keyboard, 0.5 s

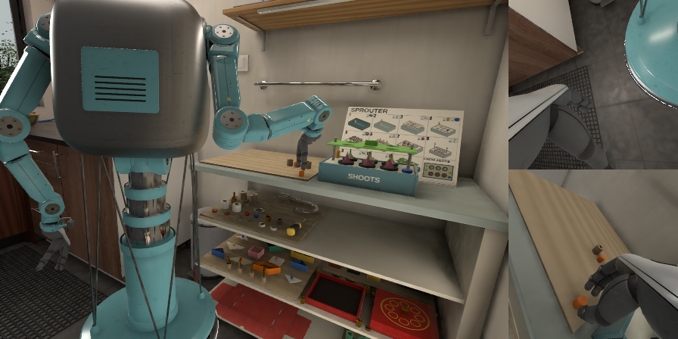R 181 196 933, 0 100 0, 4 0 100, 26, tips 15 26 124, 24 67 125, 7 67 125. L -677 563 812, -12 83 -55, 8 -54 -84, 96, tips 15 12 123, 21 -106 124, 4 -106 125. Base. Camera 1007, 1 23 97, 100 -4 0

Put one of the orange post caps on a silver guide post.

R> f15 x26 thumb 0 7 0 index -1 -9 0 middle 0 -7 0
